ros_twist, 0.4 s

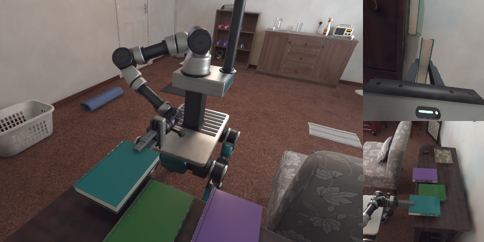R 530 -11 771, 100 -1 -4, 4 0 100, 32. Camera 996 338 1267, -79 -32 -53, -41 91 6

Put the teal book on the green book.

twist: {linear: {x: 0.036, y: 0.199, z: -0.007}, angular: {x: 0.00, y: -0.02, z: 0.01}}
gripper: {position: 0.000}
